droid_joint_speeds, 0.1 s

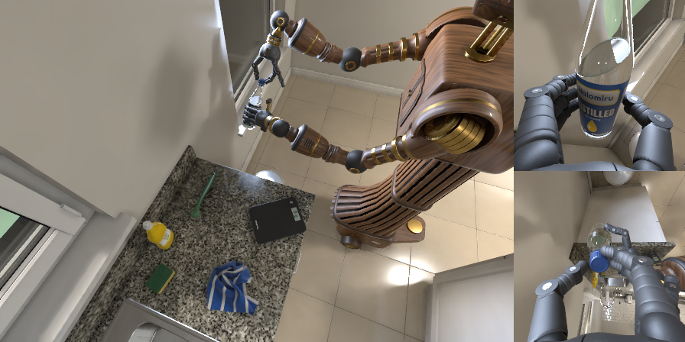R joints 64 -11 54 25 -103 -160, 749 -7 1201, 15 52 -84, -99 6 -13, 31, tips 0 -25 144, 23 11 147, 0 23 147, -23 103 129. L joints 26 -4 82 -143 52 -164, 769 80 1067, 76 -53 -37, -65 -60 -48, 57, tips 0 39 144, 23 -35 147, 0 -35 146, -23 -35 147. Torso joints 874. Camera 410 861 1971, 21 -46 -86, -93 -36 -4

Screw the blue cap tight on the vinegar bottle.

[0.00, 0.00, 0.00, 0.00, 0.00, 0.00, 0.76, 0.000, 0.000, 0.000, 0.000, -0.015, 0.001, 0.000, 0.000, 0.000, 0.000, 0.000, 0.000, 0.00, 0.00, 0.00, 0.00, 0.00, 0.00, 0.67, 0.000, 0.000, 0.000, 0.000, 0.000, 0.000, 0.000, 0.000, 0.000, 0.000, 0.000, 0.000, 0.000]
